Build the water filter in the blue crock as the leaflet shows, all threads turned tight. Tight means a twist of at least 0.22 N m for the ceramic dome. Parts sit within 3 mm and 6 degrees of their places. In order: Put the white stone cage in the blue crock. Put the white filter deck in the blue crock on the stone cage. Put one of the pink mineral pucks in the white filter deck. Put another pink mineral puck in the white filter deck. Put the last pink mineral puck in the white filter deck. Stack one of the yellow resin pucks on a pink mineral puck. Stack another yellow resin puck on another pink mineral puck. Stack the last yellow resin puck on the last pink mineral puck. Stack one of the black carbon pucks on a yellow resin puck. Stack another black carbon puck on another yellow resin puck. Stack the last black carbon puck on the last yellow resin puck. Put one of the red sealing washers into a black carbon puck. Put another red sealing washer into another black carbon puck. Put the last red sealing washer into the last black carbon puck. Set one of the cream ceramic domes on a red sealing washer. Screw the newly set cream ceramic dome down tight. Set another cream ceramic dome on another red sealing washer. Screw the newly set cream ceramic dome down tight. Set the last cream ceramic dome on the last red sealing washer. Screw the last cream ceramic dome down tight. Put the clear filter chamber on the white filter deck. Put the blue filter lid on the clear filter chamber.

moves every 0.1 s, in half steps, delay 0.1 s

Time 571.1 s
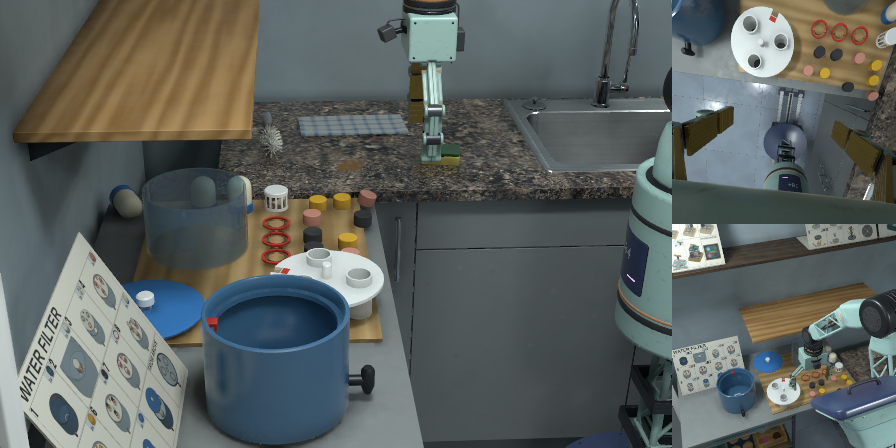C526 R541661671500600500494500600176e625496690

hold
R493504508
R485510519
R469518536
R456526553500500500489
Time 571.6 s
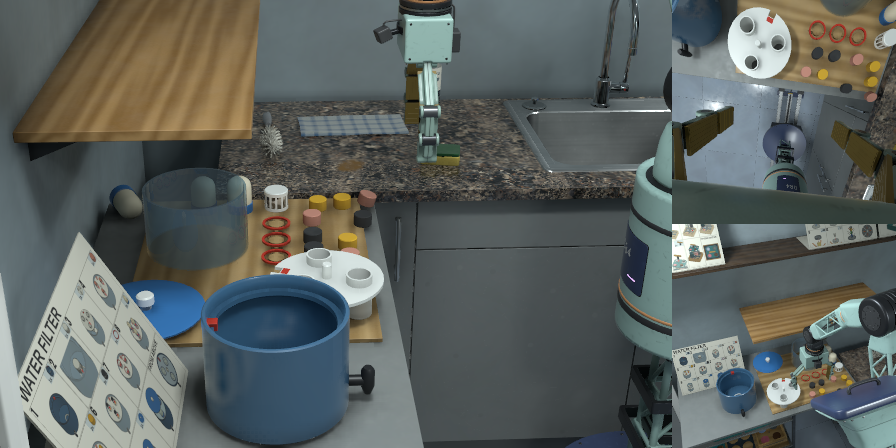C526 R538663673500600500494500600176e623497691

R445532566500500502500
R439536574502500504465
R437536576501500508500
R433538578501500510460
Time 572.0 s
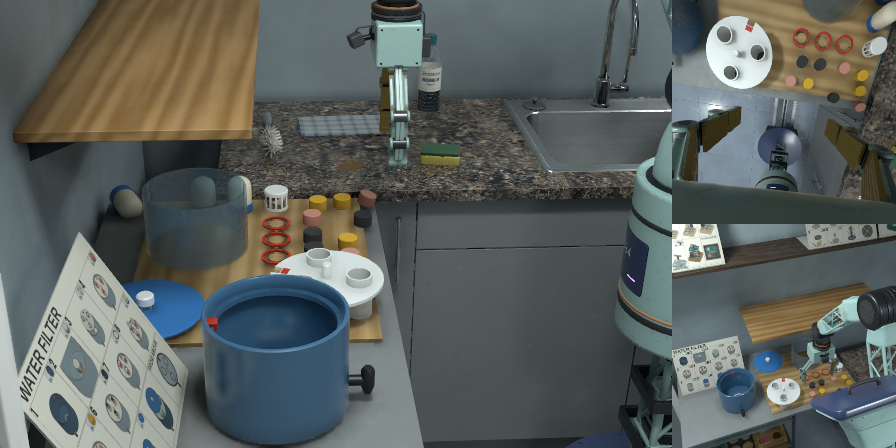C526 R526670688500600499494501600149e611501696

R434536580503500512460
R434536578503500512460
R437536576503502512462
R434538578503502512473
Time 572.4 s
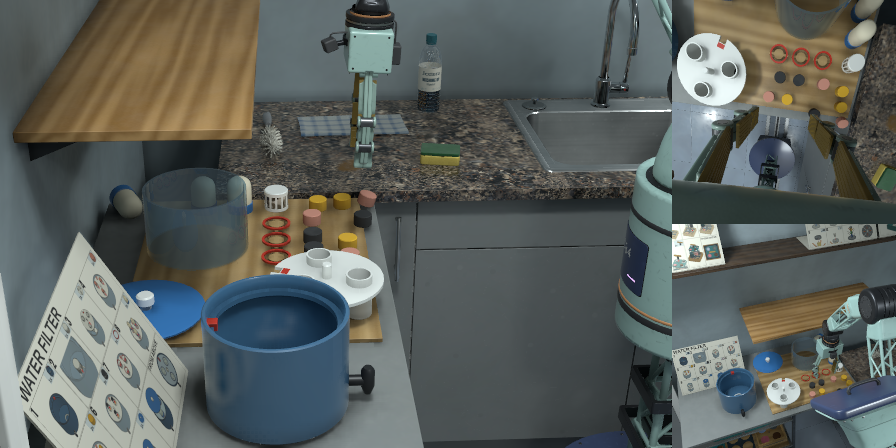C526 R512678705494600498494502600092e599507704

R434540578503500512500
R435538578503500512500
R436538578503500512500
R434538578503500514500
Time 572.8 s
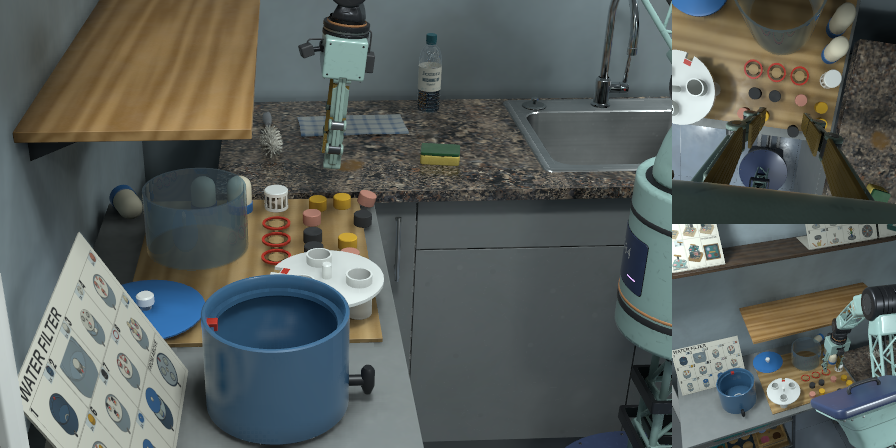C526 R497687722488599498494502600072e588515713

R434538578503500512500
R433536576503502512500
R433534570
R435532564503500508500
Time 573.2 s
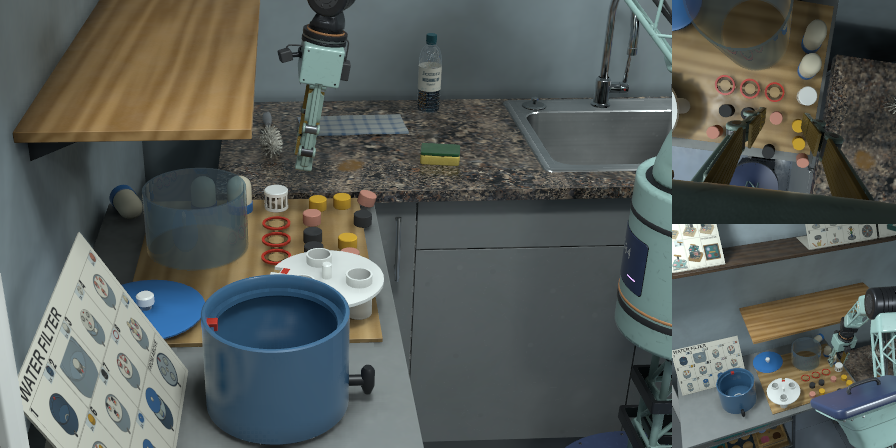C526 R485694737483598498494501600072e577523723

R444530552
R457530539
R472528522
R487524509
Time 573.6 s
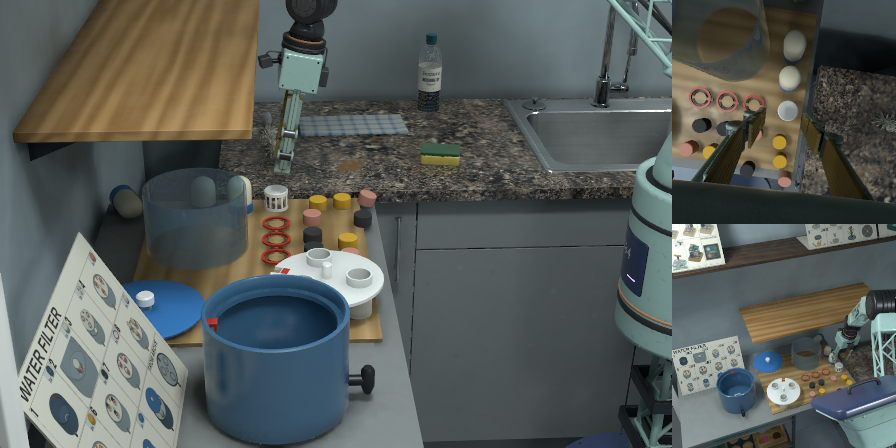C526 R472701749481598498494501600072e568533730

R496514502
hold
hold
R500502500
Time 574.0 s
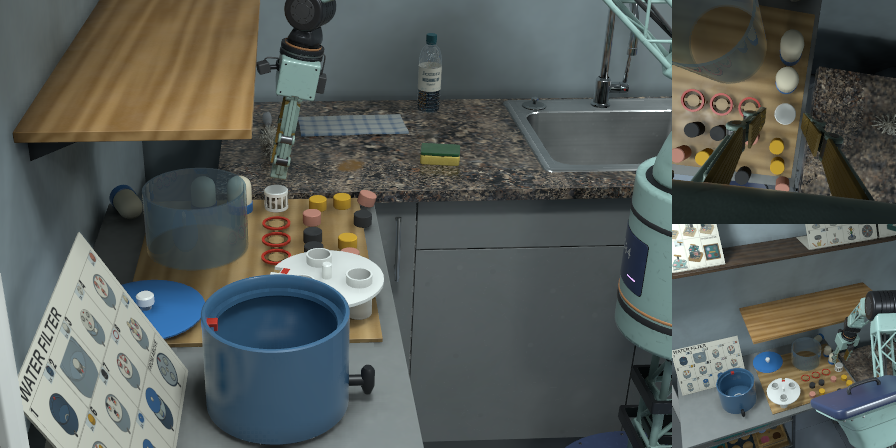C526 R471704750480598499494500600072e566535731

R498516502
R494530504
R492546505
R492556503
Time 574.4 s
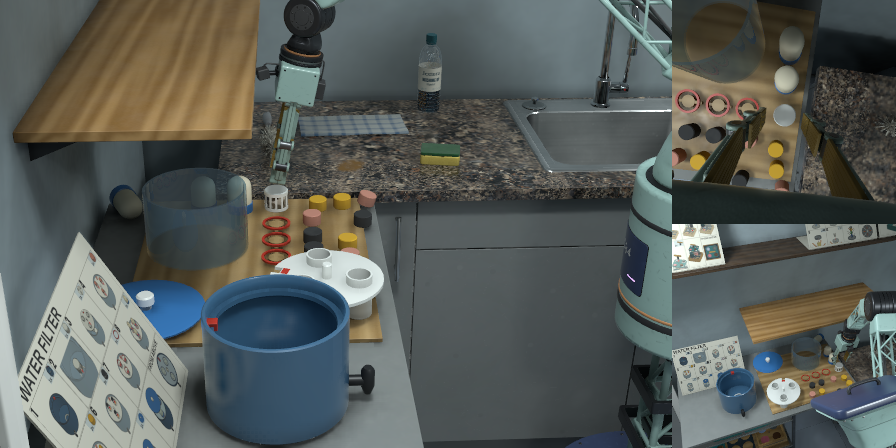C526 R470709750480598499494500600072e564537732

R494552502
R498542500
R502528500
R502518500
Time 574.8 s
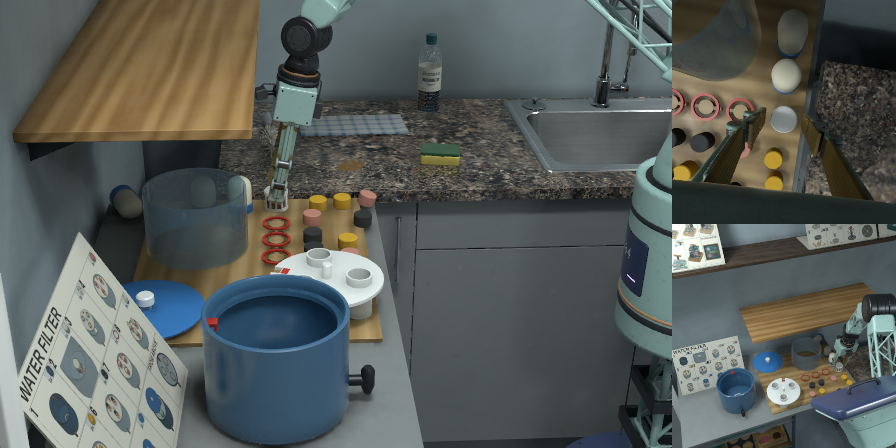C526 R469719751480598499494500600072e558544733

R500508500
R500502500
hold
R500500500500500500464
hold
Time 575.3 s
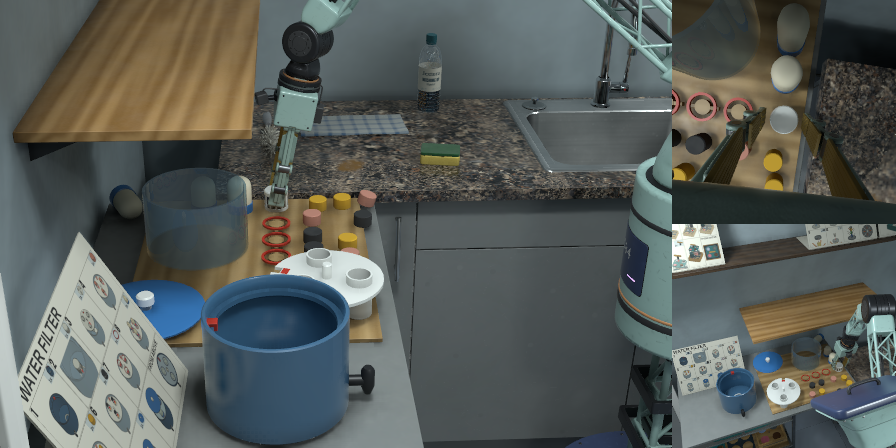C526 R469721751479598499494500600072e557545734

hold
hold
hold
hold
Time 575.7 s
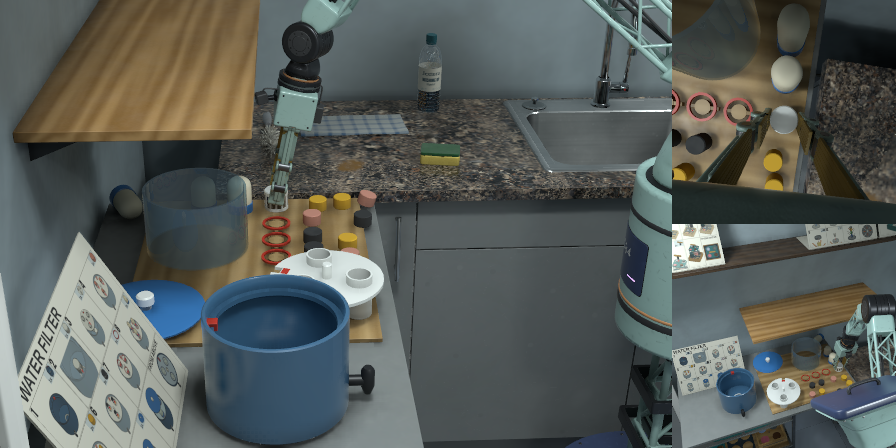C526 R469721751479598499494500600050e557545734

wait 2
R500482500
R502462496
R508442476
R513432453
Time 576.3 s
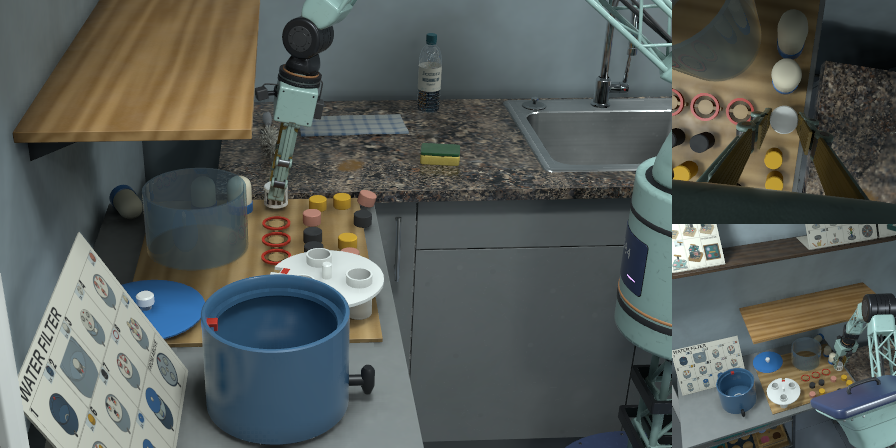C526 R469718751479598499494500600050e559543733

R521432423
R527440398
R526452382498500498500
R527458378
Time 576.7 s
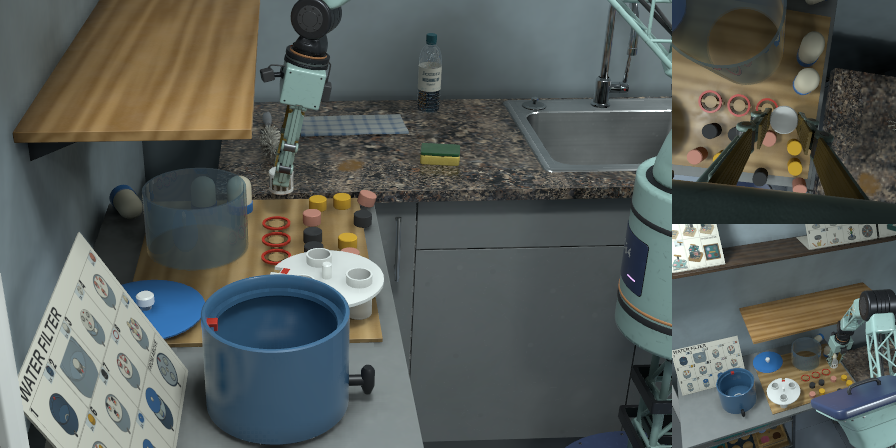C526 R473704738478598500494499600050e568531722

R523464377
R519466375
R517466373
R513466371
